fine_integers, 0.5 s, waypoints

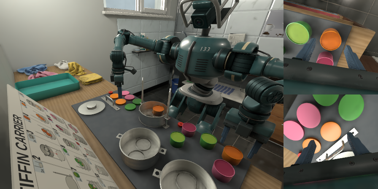R 447 -232 76, 0 0 -100, 54 84 0, 77. L 365 347 74, 0 0 -100, -1 100 0, 71. Base. Camera 815 368 433, -59 -66 -47, -75 66 1
44691,-23176,7622,-8747,-30133,-56,7739,36489,34651,7416,122,-31410,13,7063,0,0,0

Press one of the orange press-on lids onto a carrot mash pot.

44699,-23164,7612,-8745,-30132,-54,7739,36436,34533,3979,120,-31407,10,4863,-11,14,-1
